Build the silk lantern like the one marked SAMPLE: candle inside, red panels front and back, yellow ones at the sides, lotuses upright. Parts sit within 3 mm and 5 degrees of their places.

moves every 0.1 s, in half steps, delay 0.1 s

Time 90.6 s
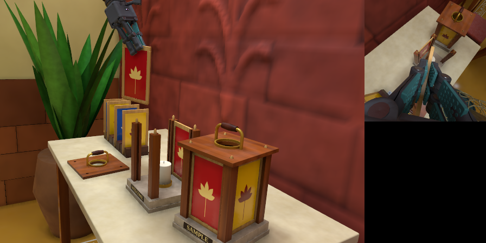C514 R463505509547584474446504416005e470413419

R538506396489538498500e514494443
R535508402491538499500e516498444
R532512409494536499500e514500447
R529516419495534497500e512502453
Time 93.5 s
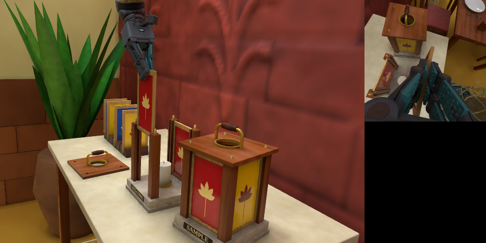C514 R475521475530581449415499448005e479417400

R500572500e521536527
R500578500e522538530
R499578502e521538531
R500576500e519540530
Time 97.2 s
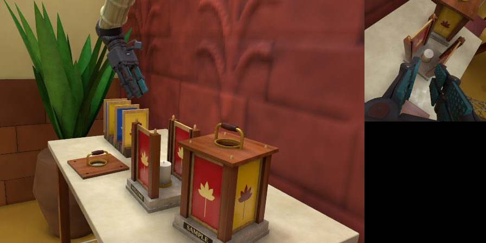C514 R462539510548582468447497415029e476429434

R491520560501462498500e487514537
R488520561501464498500e488516535
R486520564501464498500e488518535
R486520569501464498500e488516535
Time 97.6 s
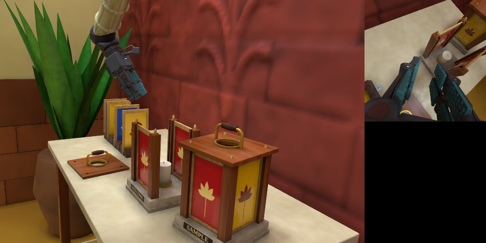C514 R460544524555581481473497404029e473432442

R484516572503464499500e489516533
R480514575504462500500e489516529
R480514575504462500500e490518527
R484514572503464502500e494520525
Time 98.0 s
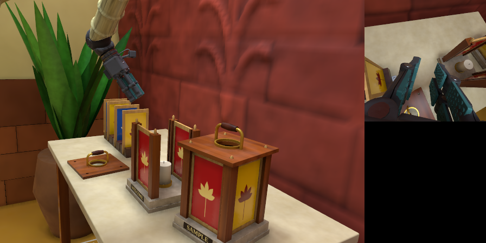C514 R456547540558581498500498400029e471436449

R486516569502464501500e495520523
R490520566503462499500e499524521
R490524562503462499500e501526517
R491524560503464499500e501526517
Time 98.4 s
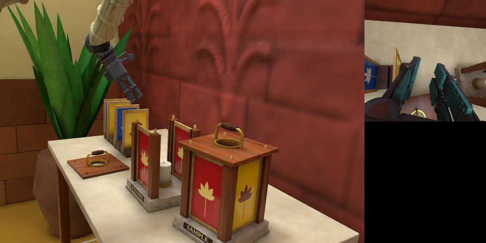C514 R453551555556582515527499404029e469441455

R490522558501466498500e499524516
R490520550501470498500
R492514540503478499500
R493506526502486501500
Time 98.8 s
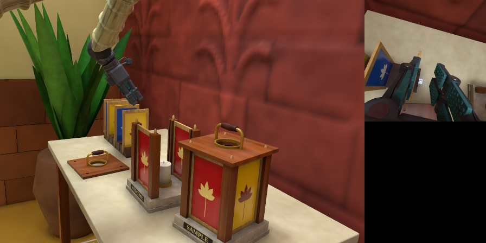C514 R451556567552581527549498413029e468446459

R497500512502492501500
hold
hold
R503522502e507518504
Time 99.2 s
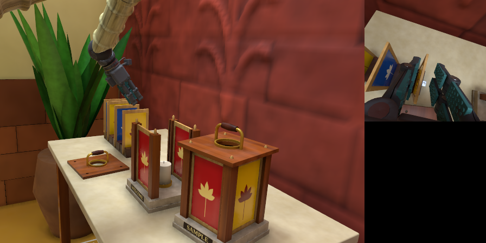C514 R451556569550581530553499415029e468447460

R507544504e507530511
R509554505e505534515
R507550504e503532514
R503540502e503526511
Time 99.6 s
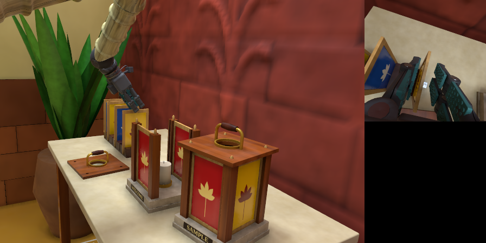C514 R452565570550581530553499415029e469452462

R503526502
R502514501
R500506500
hold
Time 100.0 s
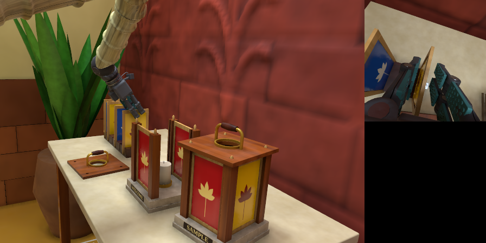C514 R453570571550581531553499415029e469456464

R501500498500500500471
hold
hold
hold
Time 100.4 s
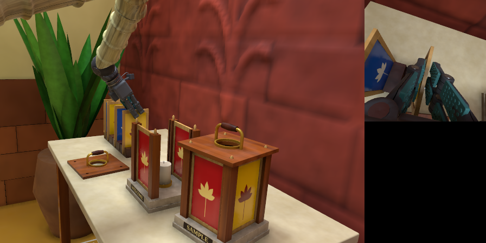C514 R453570571550581531553499415005e469456464

hold
R500498500500500500500
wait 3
R498476499
R499452497e501470484
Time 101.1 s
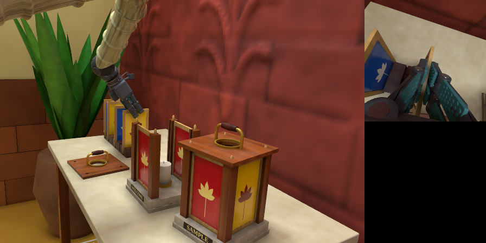C514 R453570571550581531553500415005e470456464

R504438486e508464472
R511434474e512456461
R521432450e519446442
R527432430e525442424
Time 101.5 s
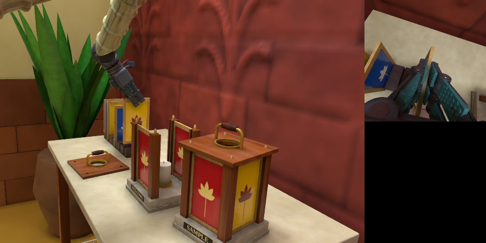C514 R455556566550581531553500415005e471448458

R530432420e529444415
R532430421e527446411
R532432421e523448409
R532432421e519450404
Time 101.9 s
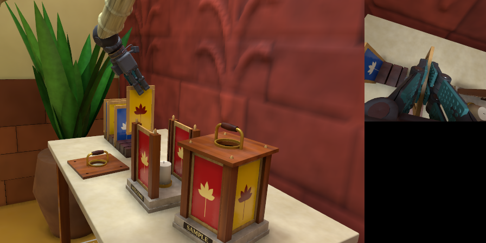C514 R461541549550581531553500415005e477436440

R532430421e516454402
R532432421e512458400
R535432420e510460396
R535432420e509466393
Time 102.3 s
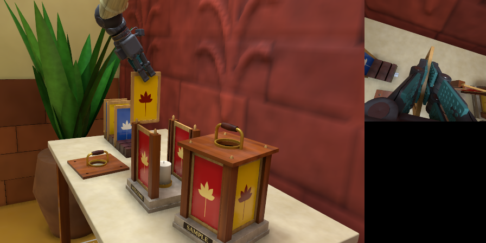C514 R468526532550581531553500415005e480425418

R534436418e508472392
R535440416e504478390
R539446414e502484386
R542452413e501492383
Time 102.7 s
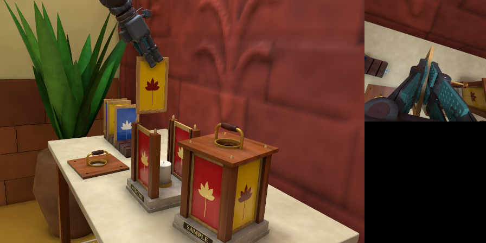C514 R476512514550581531553500415005e482419394

R545460408e502502382
R545472403e502512382
R548486403e502522382
R548498403e500530385
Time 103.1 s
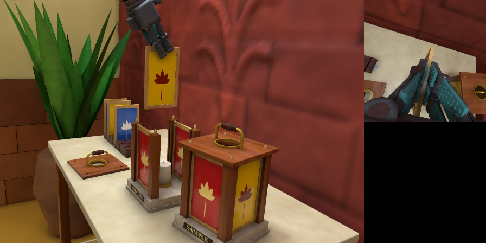C514 R486505493550581531553500415005e483419368

R548512407e500538392
R542522416e500542404
R532526437e502538431
R519524462
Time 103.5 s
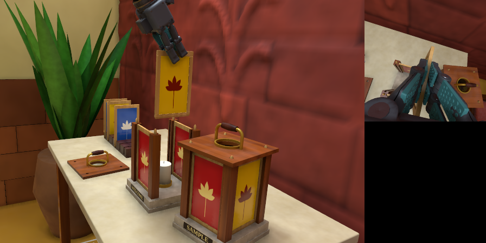C514 R495508474550581531553500415005e483428343

R509516485
R502504497
hold
hold
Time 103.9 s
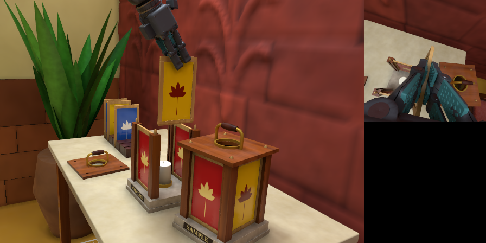C514 R497510470550581531553500415005e483431338

R499508502
R500516504
R500518504500502500500
R499516502
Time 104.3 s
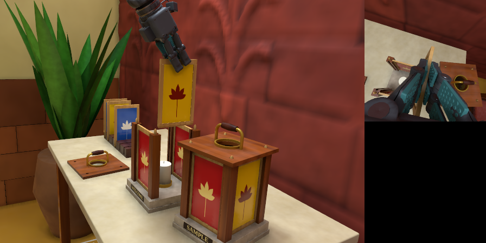C514 R497513471550581530552500415005e484431338

R500514500
R500512500
R497512501
R497514501
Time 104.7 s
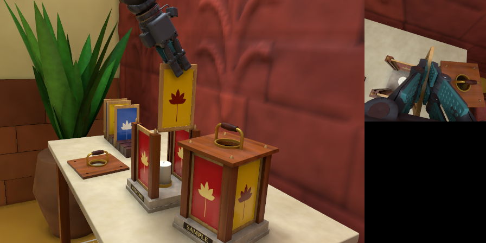C514 R497516471550581530552500414005e484432340

R499514502
R500512500e507512500
R500508500502500501500
hold
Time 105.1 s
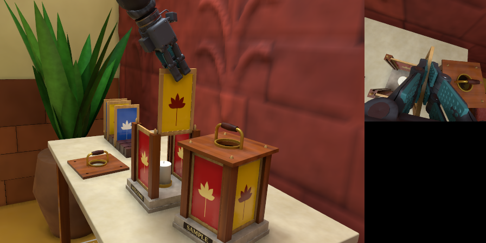C514 R497519471550581530552500415005e486433341

hold
hold
hold
hold
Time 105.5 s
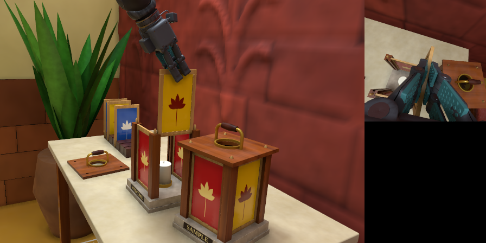C514 R497519471550581531552500415005e486434340

R499498502
hold
hold
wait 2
R499520502
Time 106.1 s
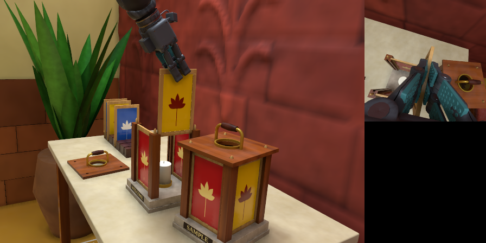C514 R497519471550581531552500415005e486434340

R499542502
R499560502e520524517
R500572500e523532519
R500578500e525536520
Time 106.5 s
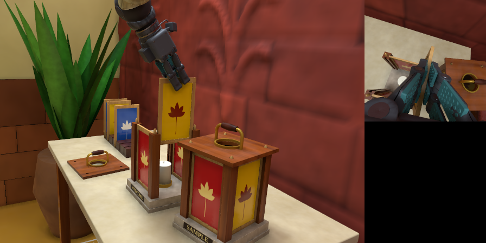C514 R497527471550581530552500415005e488437343

R500578500e525536520
R498576499e524536522
R498576499e525542520
R498576499e524542522
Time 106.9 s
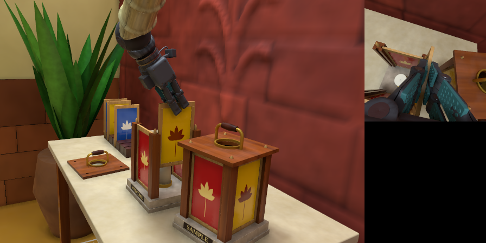C514 R497544471550581531552500415005e494445348

R500572500e522542521
R499558502e519536519
R497544501e514528516
R498530499e508518510
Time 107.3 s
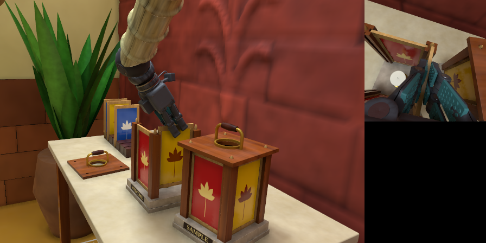C514 R497559471550581531552500415005e499453353

R500520500e504514505
Re503508499
hold
R500504500
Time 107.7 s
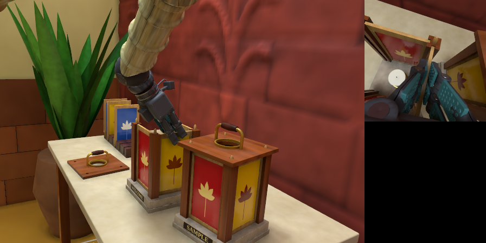C514 R497564471550581531552500415005e500456354

hold
R500504500500500500520
hold
hold
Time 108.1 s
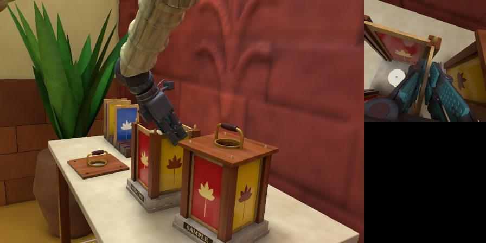C514 R497564471550581531552500415020e500456354

hold
hold
hold
hold
R490480494
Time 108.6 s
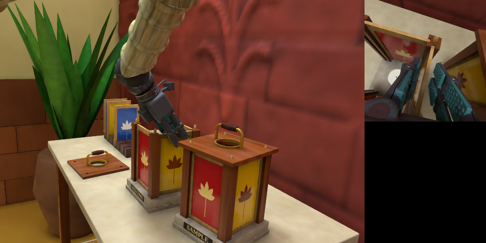C514 R497564471550581531552500415026e500457354

R477458491
R468442502e485466498
R467438515e488464509
R479460515e497492501
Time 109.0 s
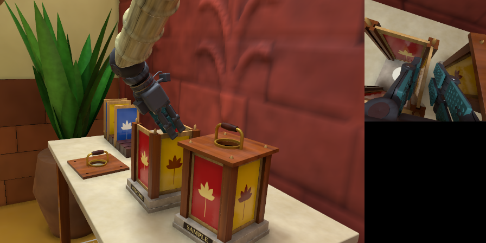C514 R493556470550581531552501415026e498452352

Re508528491
Re512546484
R503500499500500500500e513548482
Re512548484
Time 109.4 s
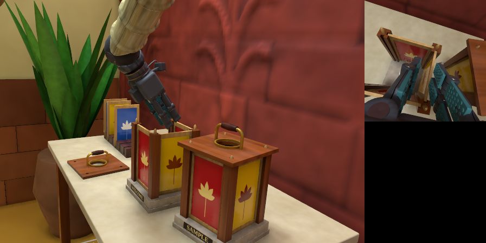C514 R491551472550581531552500415026e499455351

R499500502e509546485
Re509546485
R495496523500500500503e513530517
R485490566500500500503e514486577
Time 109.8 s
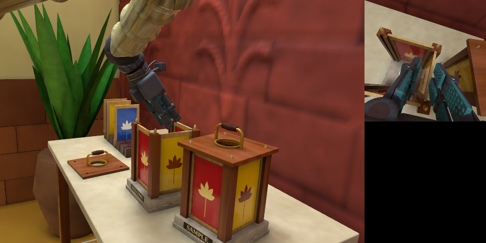C514 R491551472550581530552500415026e501465347

R474488596500500500503
R467490604498500499503
R462496601500500500503e505486625
R459502594501500498503e504500620
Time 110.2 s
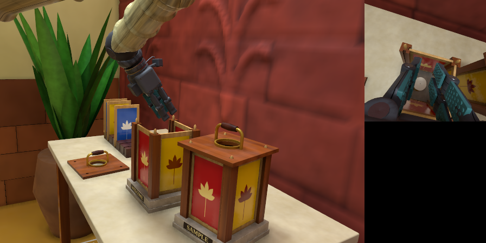C514 R486549489550581530552499415026e504460369

R454506594e498502618
R448510597500498500500e492502617
R446510596e486504614
R446510591e482508609
